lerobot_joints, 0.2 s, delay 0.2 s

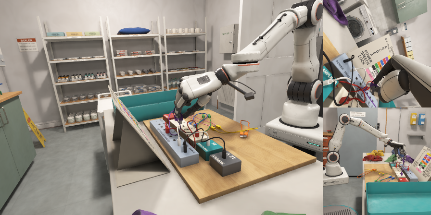R joints 4 13 107 -88 40 49, 704 -191 158, 7 -58 -81, 95 -21 23, 0, tips 23 50 176, 23 81 178, 9 64 89, -14 61 80, -31 60 72. Torso joints 390. Base. Camera 1134 312 388, -53 -80 -29, -82 57 -6
{"j1.pos": 3.6, "j2.pos": 12.6, "j3.pos": 106.5, "j4.pos": -87.8, "j5.pos": 39.8, "j6.pos": 49.3, "grip.pos": 0, "thumb_x.pos": 22.7, "thumb_y.pos": 50.4, "thumb_z.pos": 176.2, "index_x.pos": 22.7, "index_y.pos": 80.5, "index_z.pos": 177.8, "middle_x.pos": 9.3, "middle_y.pos": 63.7, "middle_z.pos": 88.6, "ring_x.pos": -14.3, "ring_y.pos": 61.0, "ring_z.pos": 79.6, "little_x.pos": -31.1, "little_y.pos": 59.7, "little_z.pos": 72.0, "t1.pos": 390.1, "forward.pos": 0.0, "left.pos": 0.0, "turn_left.pos": 0.0}

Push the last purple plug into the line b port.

{"j1.pos": 0.0, "j2.pos": 26.4, "j3.pos": 92.8, "j4.pos": -94.5, "j5.pos": 58.1, "j6.pos": 33.6, "grip.pos": 0, "thumb_x.pos": 23.9, "thumb_y.pos": 68.2, "thumb_z.pos": 170.3, "index_x.pos": 25.6, "index_y.pos": 62.9, "index_z.pos": 171.0, "middle_x.pos": 9.3, "middle_y.pos": 63.6, "middle_z.pos": 88.4, "ring_x.pos": -14.9, "ring_y.pos": 60.8, "ring_z.pos": 79.0, "little_x.pos": -30.5, "little_y.pos": 59.6, "little_z.pos": 72.0, "t1.pos": 390.1, "forward.pos": 0.0, "left.pos": -0.1, "turn_left.pos": 0.0}
